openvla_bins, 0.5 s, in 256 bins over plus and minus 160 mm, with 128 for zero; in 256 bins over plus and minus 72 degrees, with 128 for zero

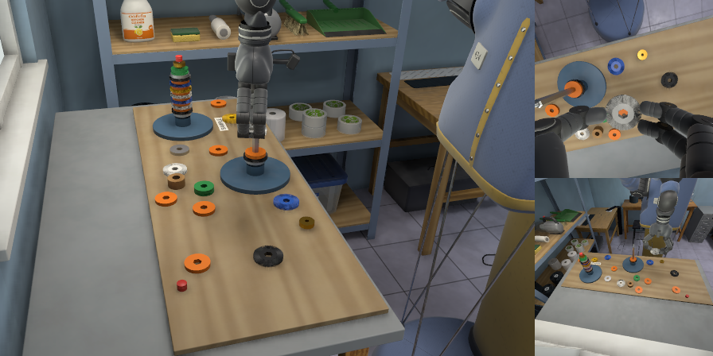R -30 -98 1068, -3 87 50, -3 50 -87, 46, tips 0 -37 161, 15 32 160, -15 32 160. Base. Camera 668, 2 -86 -51

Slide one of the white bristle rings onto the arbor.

132 63 187 129 108 115 52 128 128 128 128 128 128 128 128 128 128 128 128
